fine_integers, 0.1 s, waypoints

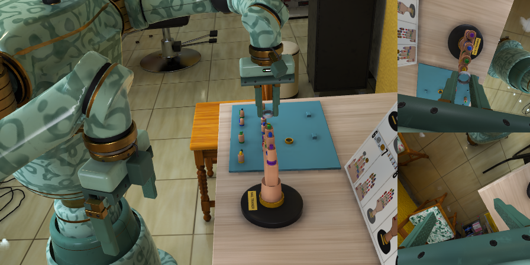R 440 -363 1045, 0 0 -100, 0 100 0, 110. L 543 65 997, 1 -1 -100, -96 -30 0, 23. Base. Camera 741 -744 1463, -36 77 -52, 93 36 -11
43975,-36273,104451,15,-31409,8,11000,54285,6481,99726,25224,-18610,183,2282,0,0,0

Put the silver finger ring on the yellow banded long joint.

43990,-36283,104535,12,-31414,10,11000,54538,6066,97371,25219,-18617,170,149,-5,4,4
